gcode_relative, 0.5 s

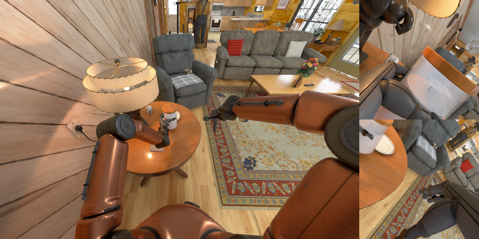R 517 -167 229, 0 0 -100, 100 0 0, 81, tips 13 -10 103, 18 89 104, 3 90 105, -11 90 102. L 681 85 137, 81 -59 -2, -59 -81 0, 81, tips 12 12 102, 17 -89 104, 2 -86 105, -11 -85 102. Camera 64 2 685, 73 2 -69, 2 -100 0

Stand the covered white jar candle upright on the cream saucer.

T2 G91 G1 X79.5 Y6.6 Z-1.0 A0.1 B-0.9 C0.0 S72.1
T2 M100 (thumb) -1.3 1.0 0.0
T2 M100 (ring) 0.7 0.9 1.1
